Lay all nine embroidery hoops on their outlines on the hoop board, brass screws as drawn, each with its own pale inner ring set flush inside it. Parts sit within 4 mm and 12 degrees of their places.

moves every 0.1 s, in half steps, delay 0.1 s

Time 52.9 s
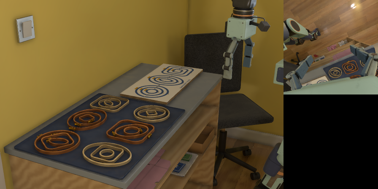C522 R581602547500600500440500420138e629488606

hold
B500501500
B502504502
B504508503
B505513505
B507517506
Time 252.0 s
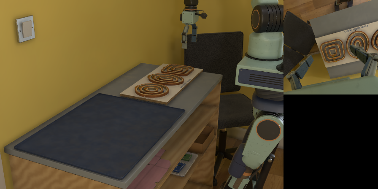C522 R563631743500600500457500410138e610516684

hold
hold
hold
hold
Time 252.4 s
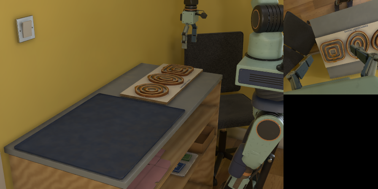C522 R563631743500600500457500410138e610516684

hold
hold
hold
hold
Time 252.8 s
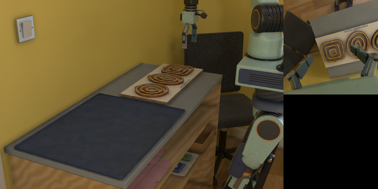C522 R563631743500600500457500410138e610516684

done
